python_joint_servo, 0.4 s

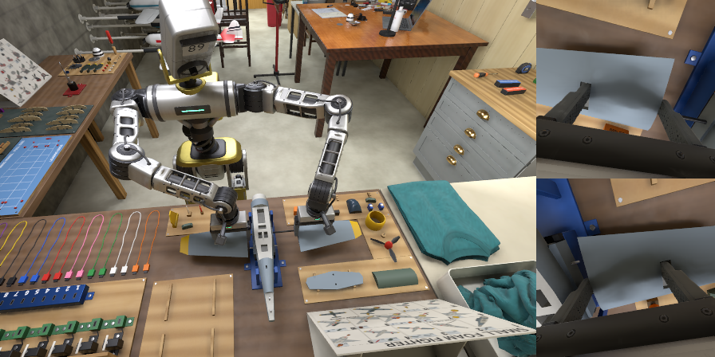R joints 90 -8 -109 66 99 -72 73, 443 96 74, -1 0 -100, -2 -100 0, 97. L joints 100 62 -121 92 94 -69 27, 448 368 76, -1 0 -100, -2 -100 0, 97. Torso joints 475. Base. Camera 913 159 851, -68 8 -72, 12 99 0
right.servo_j([1.570, -0.140, -1.906, 1.148, 1.720, -1.265, 1.280])
right.gripper.move(0.097)
left.servo_j([1.750, 1.084, -2.107, 1.612, 1.649, -1.196, 0.470])
left.gripper.move(0.097)
torso.move(0.475)
base.move(0.000, 0.000, 0.000)

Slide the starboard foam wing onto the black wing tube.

left.servo_j([1.745, 1.068, -2.101, 1.635, 1.640, -1.196, 0.509])
left.gripper.move(0.096)
